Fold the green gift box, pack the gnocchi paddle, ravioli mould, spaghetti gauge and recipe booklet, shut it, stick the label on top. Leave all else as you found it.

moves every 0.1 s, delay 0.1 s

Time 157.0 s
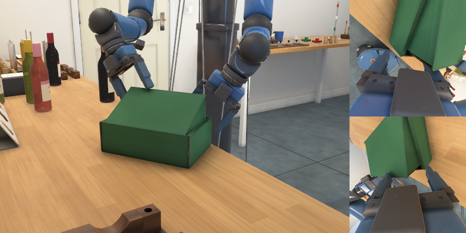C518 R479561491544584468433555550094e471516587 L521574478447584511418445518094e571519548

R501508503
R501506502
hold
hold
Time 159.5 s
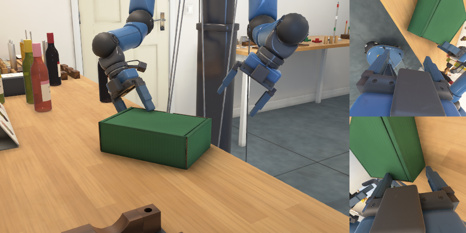C518 R479576492544583466434556550094e472516589 L544562478447584511418445518094e576519551

hold
hold
R499502501 L500498499
R499496501e500491499 L500491499e500491500
R500486501e500482499 L500483500e500482500
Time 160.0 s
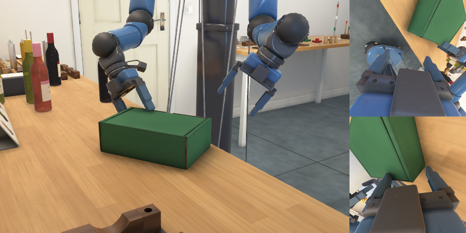C518 R479576492544583466434556551094e472517589 L544562478447584511418445518094e576519551

R500479500e500478499 L499479500e500478500
R500480501e500479499 L500481501e500479500
R500486501e500485499 L500486501e500485500
hold
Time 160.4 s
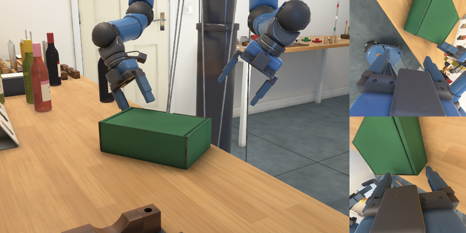C518 R479569493543584467434554551094e472508589 L544553478447584511418446518094e576511551

L500500500
hold
hold
hold
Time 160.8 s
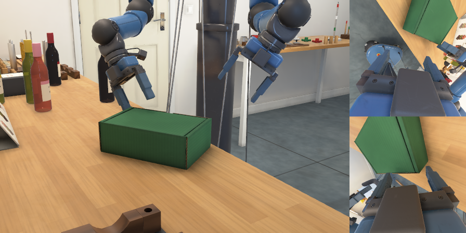C518 R479568493543584467434554551094e472506589 L544552478447584511418446518094e576509551

R493495511500501500500 L502487504497500501500
R485490522500502500500 L504474507495500502500
R482488528500503500500 L505470508494499502500
R483489526500503500500 L505471508494499501500
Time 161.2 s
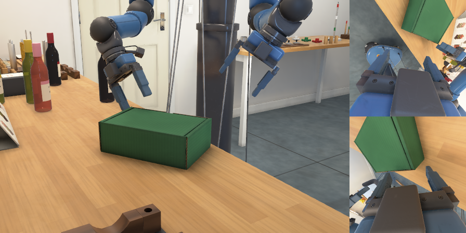C518 R476566497542584466434554552094e472508594 L545546479445583508419445520094e576510553

R490493516 L503482505496500501500
R497498504
L500501499
hold
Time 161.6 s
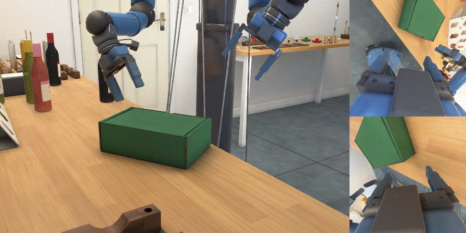C518 R471562505541584465436554554094e473510601 L546538481444583502419445523094e577511557

hold
hold
L500499501
hold
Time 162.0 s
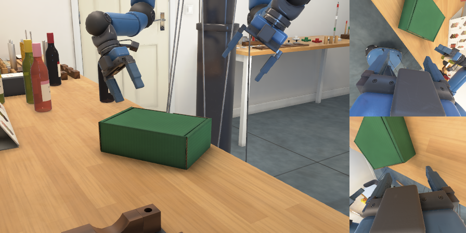C518 R471563504541584465436554554094e473510600 L546539481444583503420445523094e577511557

hold
B502503493
B504509480
B507515466
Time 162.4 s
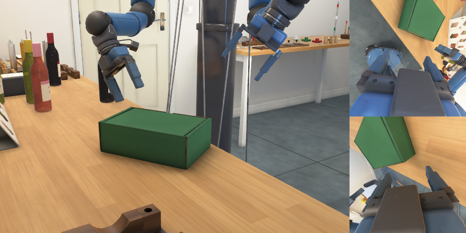C518 R470563505541584465436554555094e473510600 L545538481444583503420445523094e577511556

B510521455
B512525445
B514528436
B516530431
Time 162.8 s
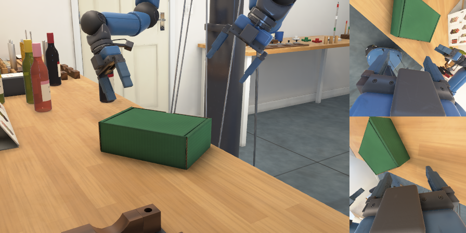C518 R462563507536584459444554563094e477510601 L533538473445583510424445534094e574511544

B516531429
B516530429
B515529431
B514527437
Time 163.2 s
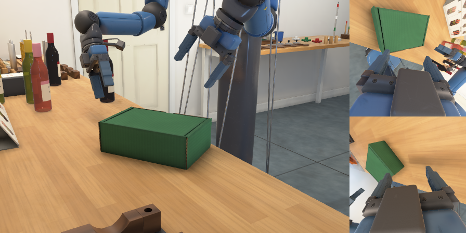C518 R449563513526584453459554573094e485510602 L511539464449583522433445550094e567511524

B512523445
B510519455
B507514467
B504508481
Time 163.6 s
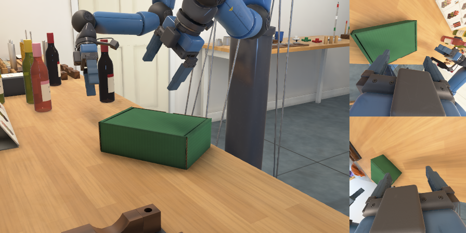C518 R440563519518584449473554580094e490510601 L492539461453583531442445561094e557511510

hold
hold
hold
hold
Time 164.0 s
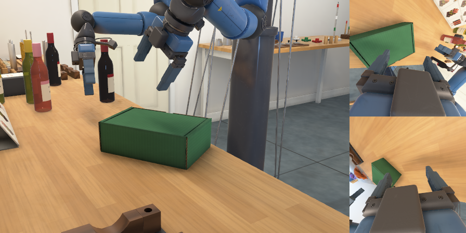C518 R438563521516584448475554580094e491510601 L488539461454583532445445562094e555511508

hold
hold
R490490511498506501460
R481479524496512503460
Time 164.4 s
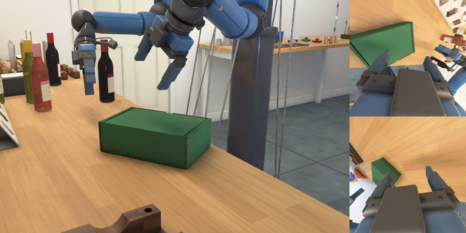C518 R438563521516584448475554580094e491510601 L489539461454583532445445563094e555511508

R477474531495515503460
R476473532494515503500
R475473532494515504500
R474474531495516504460
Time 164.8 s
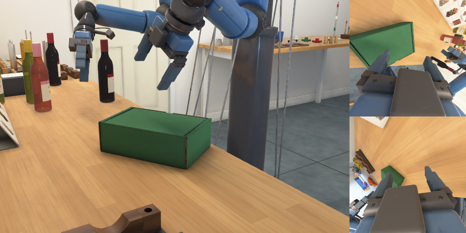C518 R428552534501580440490560580082e497511608 L489538461454583532445445563094e555511508

R474476530495516504467
R475479531495515503500
R475482533495515503500
R475485533495516504500
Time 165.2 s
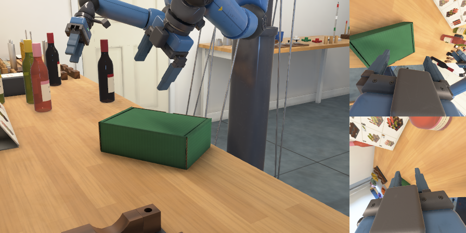C518 R417541548482575436505566575034e502512612 L489539461454583532445445562094e555511508

R474487533495516504500
R474490534494515504500
R475493534494515504500
R475496534495516504500
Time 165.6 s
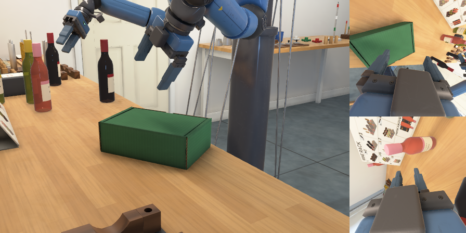C518 R405535563462567436518573566034e505512613 L489539461454583532445445563094e555511508

R474498534495516503500
R475501535495516503500
R475503536495516504500
R475506537495515504500
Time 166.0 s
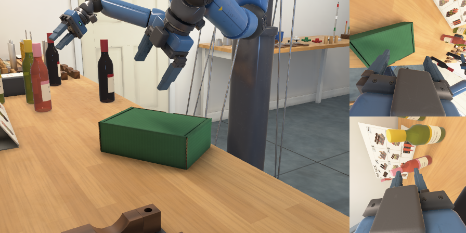C518 R394534579444560443529579554034e506512613 L489539461454583532445445563094e555511508

R474508537495515504500
R475511536495516504500
R475513537495516504500
R475515537495516503500
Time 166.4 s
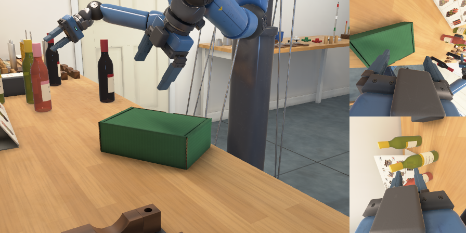C518 R383538595428552453535585540034e504512614 L489539461454583532445445563094e555511508

R476516537495516503500
R476515538495516504500
R476515538495516504500
R476515537495515503500
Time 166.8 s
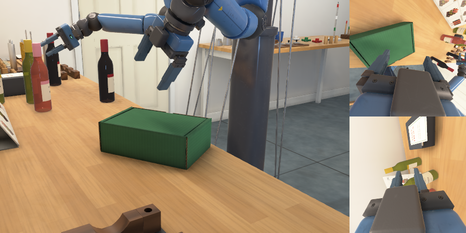C518 R372545612416544468538589523034e499512615 L489539461454583532445445563094e555511508

R477515536495515503500
R479513533495514503500
R488508519497508502500
R497503506
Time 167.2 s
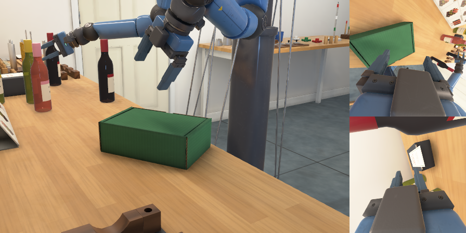C518 R362552628409538485537593507034e491510618 L489539461454583532445445563094e555511508

hold
R501499499
hold
hold
